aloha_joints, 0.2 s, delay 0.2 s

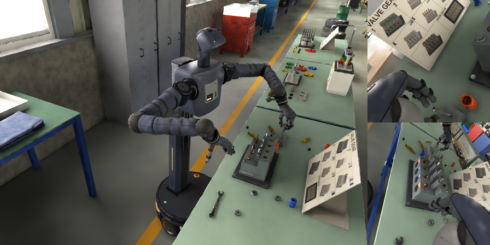R joints 64 84 -52 104 122 -82 -58, 420 -369 1089, 0 1 -100, 21 98 1, 96, tips 15 -12 123, 21 106 124, 4 106 125, -13 107 122, -28 104 102. L joints 72 70 -79 122 57 -59 42, 500 251 982, 0 0 -100, -96 29 0, 18, tips 15 -30 124, 24 -63 126, 6 -63 125, -10 -40 66, -21 -39 60. Torso joints 729. Base. Camera 883 -1178 1823, -54 66 -53, 76 65 3
[1.258, 1.215, -1.387, 2.132, 1.002, -1.025, 0.737, 0.19, 0.015, -0.030, 0.124, 0.024, -0.063, 0.126, 0.006, -0.063, 0.125, -0.010, -0.040, 0.066, -0.021, -0.039, 0.060, 1.116, 1.474, -0.911, 1.807, 2.133, -1.436, -1.018, 1.00, 0.015, -0.012, 0.123, 0.021, 0.106, 0.124, 0.004, 0.106, 0.125, -0.013, 0.107, 0.122, -0.028, 0.104, 0.102, 0.729, 0.000, 0.000, 0.000]

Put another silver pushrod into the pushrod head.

[1.221, 1.207, -1.402, 2.120, 0.952, -0.997, 0.753, 0.19, 0.015, -0.030, 0.124, 0.024, -0.064, 0.126, 0.006, -0.063, 0.125, -0.010, -0.041, 0.065, -0.021, -0.039, 0.060, 1.116, 1.474, -0.911, 1.806, 2.133, -1.436, -1.018, 1.00, 0.015, -0.012, 0.123, 0.021, 0.106, 0.124, 0.004, 0.106, 0.125, -0.013, 0.107, 0.122, -0.028, 0.104, 0.102, 0.729, 0.000, 0.000, 0.000]
